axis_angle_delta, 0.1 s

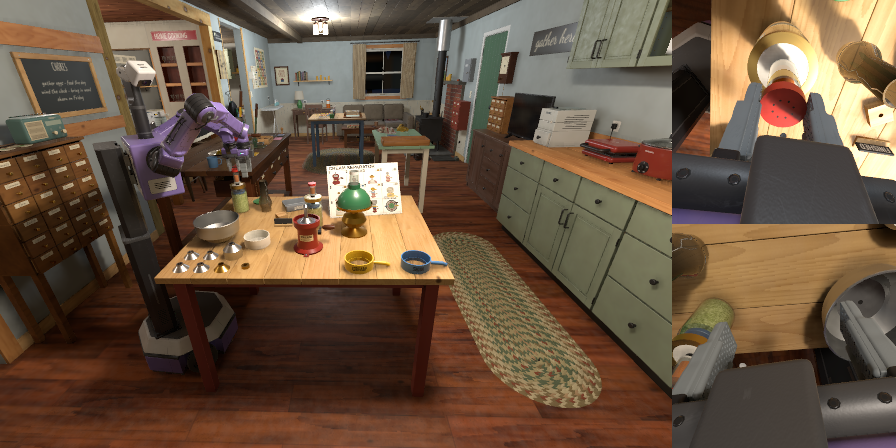R 438 -169 296, 0 0 -100, -56 -83 0, 94. L 453 51 267, 7 9 -99, 78 -62 0, 39. Base. Camera -140 -1699 730, 54 72 -43, 79 -61 -2

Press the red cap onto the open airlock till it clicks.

right position: 0.0 0.0 0.0; rotation: -0.03 0.72 0.69 0.1
left position: -0.1 -0.2 -0.8; rotation: 0.79 -0.62 0.00 4.7; gripper: 3.1
base: 0.0 0.0 0.0
